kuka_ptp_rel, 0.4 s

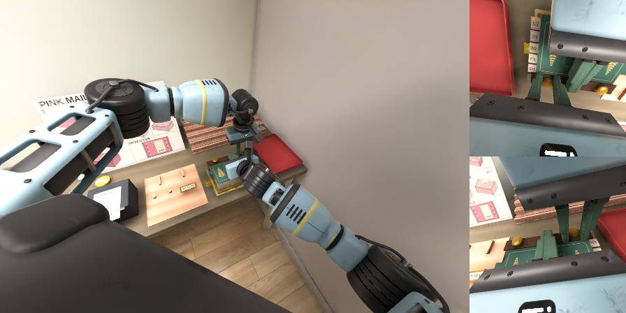R joints 80 0 -74 79 8 -35 42, 580 199 73, 63 69 -36, 74 -67 2, 0. L joints 121 24 -105 70 -83 77 -93, 614 166 72, 0 0 -100, -66 75 0, 21. Torso joints 374. Base. Head 22 47. Camera 192 27 516, 64 26 -73, 37 -93 0

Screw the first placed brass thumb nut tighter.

R: PTP_REL {A1 0.02, A2 -0.01, A3 -0.01, A4 -0.09, A5 0.06, A6 0.07, A7 -0.02}
L: PTP_REL {A1 -0.30, A2 -0.02, A3 0.52, A4 -0.14, A5 -0.45, A6 0.36, A7 -12.19}
L: GRIP(0.0)
